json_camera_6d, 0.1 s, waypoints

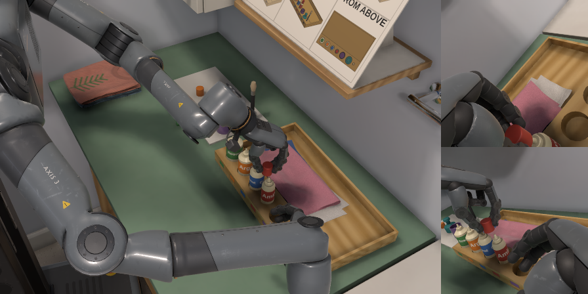R 100 164 1058, -58 8 81, 68 -51 53, 53, tips 17 12 124, 27 81 125, 6 81 125, -13 40 67. L 110 45 1169, 0 72 70, -98 14 -13, 15, tips 17 -28 123, 25 -61 125, 6 -60 125, -14 -43 56. Camera 991, -1 -72 -69
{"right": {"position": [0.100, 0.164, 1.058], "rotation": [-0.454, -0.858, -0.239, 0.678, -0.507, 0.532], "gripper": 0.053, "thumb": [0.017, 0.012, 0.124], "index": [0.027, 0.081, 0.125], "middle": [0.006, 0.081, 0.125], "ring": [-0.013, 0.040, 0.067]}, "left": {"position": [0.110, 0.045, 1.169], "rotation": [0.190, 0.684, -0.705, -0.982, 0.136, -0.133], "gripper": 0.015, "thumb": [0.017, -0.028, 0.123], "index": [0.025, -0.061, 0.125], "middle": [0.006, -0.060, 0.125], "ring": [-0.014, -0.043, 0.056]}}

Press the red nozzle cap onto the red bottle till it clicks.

{"right": {"position": [0.100, 0.163, 1.058], "rotation": [-0.462, -0.855, -0.234, 0.676, -0.511, 0.530], "gripper": 0.053, "thumb": [0.016, 0.012, 0.124], "index": [0.027, 0.081, 0.125], "middle": [0.006, 0.081, 0.125], "ring": [-0.013, 0.041, 0.066]}, "left": {"position": [0.114, 0.050, 1.171], "rotation": [0.191, 0.679, -0.709, -0.982, 0.138, -0.132], "gripper": 0.001, "thumb": [0.020, -0.053, 0.115], "index": [0.024, -0.047, 0.120], "middle": [0.006, -0.048, 0.120], "ring": [-0.013, -0.041, 0.058]}}
